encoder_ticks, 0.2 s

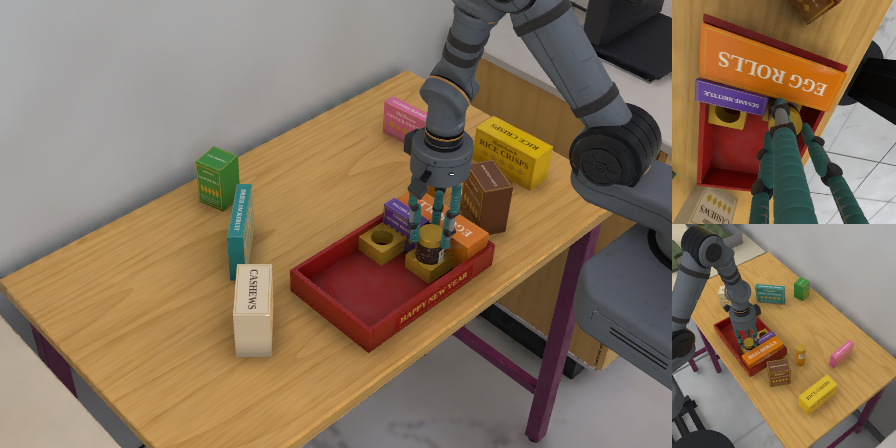R joints -11 -2 34 134 -2 13 39, 479 96 95, 1 1 -100, -50 -87 -1, 46. Torso joints 836. Base. Camera -321 1092 1216, 54 -52 -66, -68 -73 2
1917,2026,2436,3577,2027,2193,2487,46,836,0,0,2048

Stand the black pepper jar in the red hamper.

1917,2026,2440,3578,2028,2187,2488,65,836,0,0,2048
